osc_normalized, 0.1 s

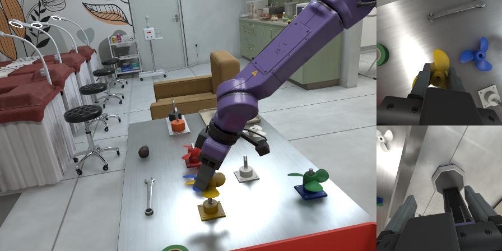R 417 78 1188, 0 0 -100, 0 -100 0, 94. L 415 728 952, 39 17 -91, 41 -91 0, 34. Camera -35 1147 1337, 70 -61 -37, -69 -72 -12

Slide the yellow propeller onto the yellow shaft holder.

[0.000, 0.000, 0.000, 0.000, 0.000, 0.000, -1.00, -0.001, 0.000, -0.016, -0.001, 0.000, -0.014, 0.39]
